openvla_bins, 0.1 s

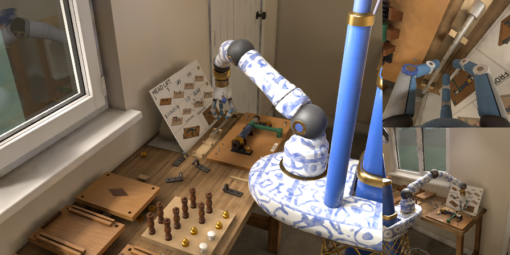R 142 -56 1828, 5 88 48, -88 -19 43, 29, tips 0 -23 147, 20 11 146, -20 11 146. Base. Camera 893, -5 -88 -47

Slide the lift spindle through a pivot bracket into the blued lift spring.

128 128 129 128 128 128 57 128 128 128 128 128 128 128 128 128 128 128 128
